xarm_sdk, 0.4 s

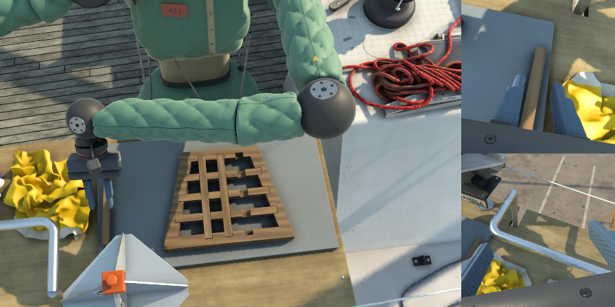R 621 -480 347, 81 19 -56, 41 -86 31, 110. L 640 -267 89, 65 -4 -76, -6 -100 0, 30. Camera 1072 -35 1212, -42 7 -91, 13 99 1
right.set_servo_cartesian([621.4, -479.7, 347.4, 151.3, -50.4, 48.7])
right.set_gripper_position(850)
left.set_servo_cartesian([639.5, -267.4, 88.8, -179.9, -40.4, -3.7])
left.set_gripper_position(231)

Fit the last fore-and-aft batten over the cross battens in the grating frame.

right.set_servo_cartesian([621.4, -480.5, 347.0, 151.4, -50.4, 48.7])
left.set_servo_cartesian([639.2, -268.1, 49.5, -179.9, -40.4, -4.0])
